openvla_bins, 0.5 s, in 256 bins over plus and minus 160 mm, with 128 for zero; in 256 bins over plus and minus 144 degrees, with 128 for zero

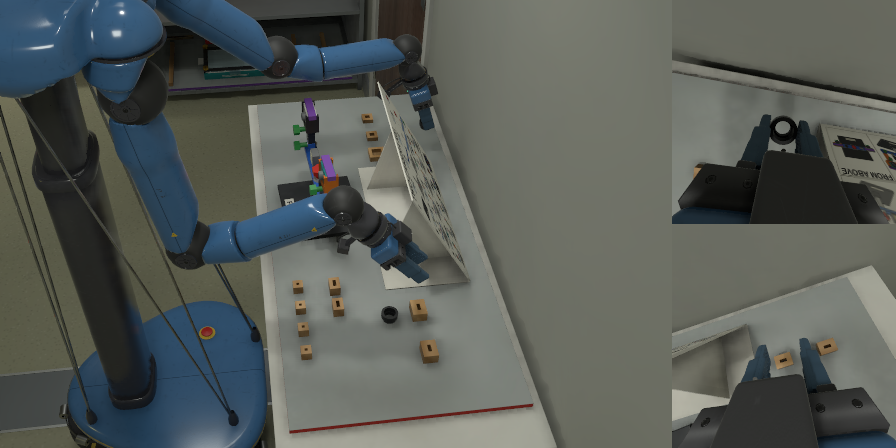R 166 85 1589, 68 53 50, -2 70 -71, 41. L 236 -272 2080, 30 66 69, 13 69 -71, 35. Base. Camera 1348, 0 -72 -70

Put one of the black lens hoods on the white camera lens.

128 128 129 128 128 128 2 126 124 123 128 128 128 66 128 128 128
